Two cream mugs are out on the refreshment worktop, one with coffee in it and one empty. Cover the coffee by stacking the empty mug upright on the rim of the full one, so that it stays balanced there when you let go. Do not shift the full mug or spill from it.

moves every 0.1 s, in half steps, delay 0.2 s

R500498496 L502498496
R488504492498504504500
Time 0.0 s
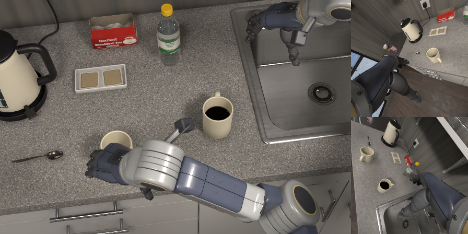C557 R545721435500600500421500561096t515488623i521606624m504606625r487607622l472604602e629715425 L467731362500600500579500438096t515512623i521394624m504394625r487393622l472396602e544728342

R467512487497512512500
R445522481494518517500 L499500497
R430528476493522521500
R422532473491524524500
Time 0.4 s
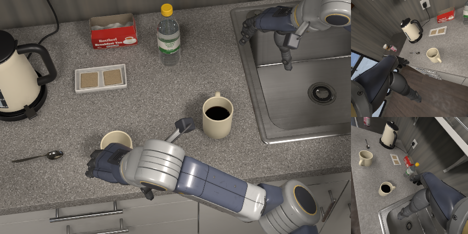C557 R540723433494600498425497566096t515488623i521606624m504606625r487607622l472604602e627716426 L467731362500600500579500438096t515512623i521394624m504394625r487393622l472396602e544728342

R422532473491524524500e457528502
R422532473491524524500e452526500
R423532471491526524500e446528497
R423534471491526524500e445532494
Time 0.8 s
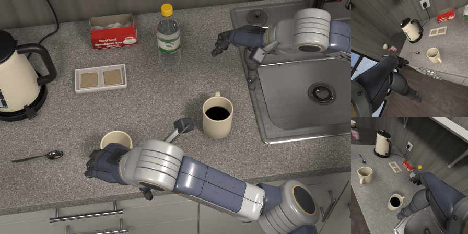C557 R522730428477597493439491579096t515488623i521606624m504606625r487607622l472604602e618722426 L467731363500600500579500438096t515512623i521394624m504394625r487393622l472396602e544728342

R422536473493526525500e442530491
R424538474491526524500
R424536474490524526500
R424536474490524526500
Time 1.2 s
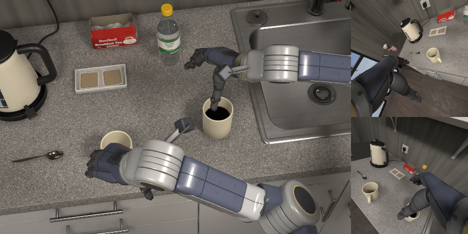C557 R504738422458590493458487590096t515488623i521606624m504606625r487607622l472604602e606728425 L467731363500600500579500438096t515512623i521394624m504394625r487393622l472396602e544728342

R424538474491526524500e437532475
R424540474491526524500e435530470
R424542474493526525500e435534463
R424544474493526525500e435532459
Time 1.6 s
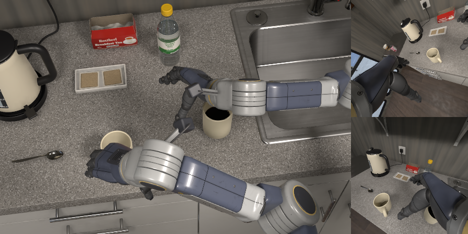C557 R486746417440580496478489597096t515488623i521606624m504606625r487607622l472604602e593736420 L467731363500600500579500438096t515512623i521394624m504394625r487393622l472396602e544728342

R426546474491526524500e435530454
R429548478490526526500e438530449
R431550479490526526500e439524445
R440550483493520521500
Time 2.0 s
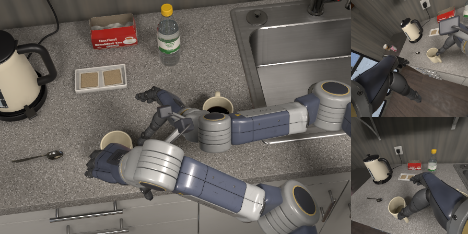C557 R469756412427568504499494600096t515488623i521606624m504606625r487607622l472604602e579743411 L467731362500600500579500438096t515512623i521394624m504394625r487393622l472396602e544728342

R456548491496514514500
R476532495497508507500
R492512498
hold
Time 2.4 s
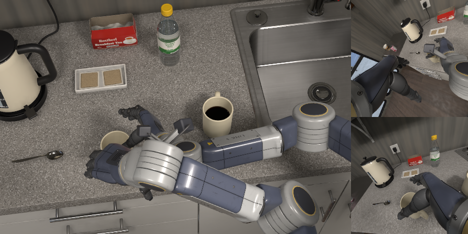C557 R456767409419558511513500599096t515488623i521606624m504606625r487607622l472604602e568748400 L467731362500600500579500438096t515512623i521394624m504394625r487393622l472396602e544728342

hold
hold
hold
hold
R504496497
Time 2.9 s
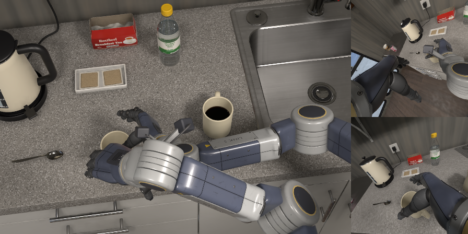C557 R456768410419558511514500599096t515488623i521606624m504606625r487607622l472604602e567748399 L467731362500600500579500438096t515512623i521394624m504394625r487393622l472396602e544728342

hold
hold
hold
R498524499
R494550499
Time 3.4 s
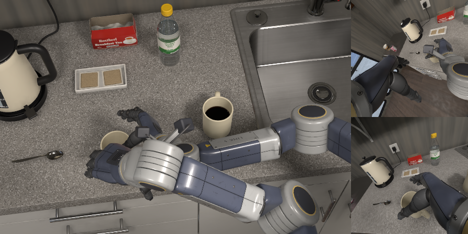C557 R456767409419558511514500599096t515488623i521606624m504606625r487607622l472604602e567748399 L467731362500600500579500438096t515512623i521394624m504394625r487393622l472396602e544728342

R492566498e495518482
R491570500e493516481
R491562500e491514481
R492546498e491510482
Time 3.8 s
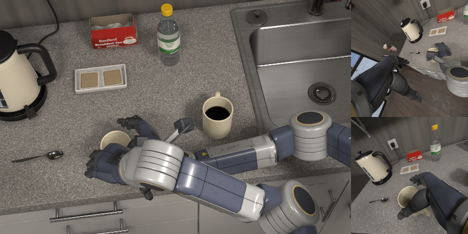C557 R454779410419558511514500599096t515488623i521606624m504606625r487607622l472604602e567751397 L467731362500600500579500438096t515512623i521394624m504394625r487393622l472396602e544728342

R496524498
hold
hold
R503498499
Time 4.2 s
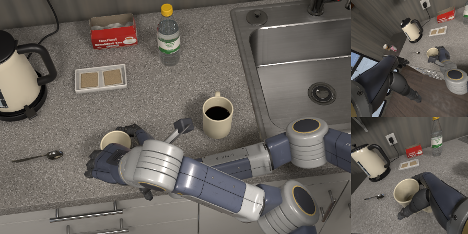C557 R452787410419558511514500599096t515488623i521606624m504606625r487607622l472604602e566754394 L467731362500600500579500438096t515512623i521394624m504394625r487393622l472396602e544728342

Rt500504501i500496501m500496500r500496500l500497502
Rm500495500r500495500
Rt500504501i500494501m500495500r500495500l500497502
Rt500507500i500494500m500495500r500495500l500496502
Rt500506500i500495500m500495500r500495500
Rt500505500i500496500m500495500r500495500l500497501
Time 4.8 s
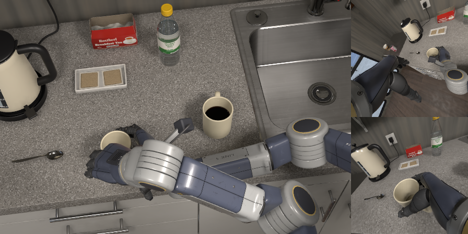C557 R452787410419558511514500599094t515492624i521601625m504602625r488602622l472601604e566754394 L467731362500600500579500438096t515512623i521394624m504394625r487393622l472396602e544728342

Rt500505500i500495500m500495500r500495500
Rt500506500m500495500r500495500
Rt500505500i500496500m500495500r500495500l501493503
Rt500505500i500501500m500495500r500495500l501485503
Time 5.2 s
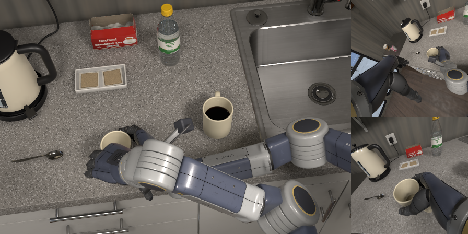C557 R452787410419558511514500599080t515500624i521594626m504595625r488595622l472597606e566754394 L467731362500600500579500438096t515512623i521394624m504394625r487393622l472396602e544728342

Rt500507500i500497500m500498500r500495500l500494503
Rt501523499i500488501m500495500r500497500
Rt502538495i500480500m500490499r500495500
Rt503542493i499478499m500488499r500494500
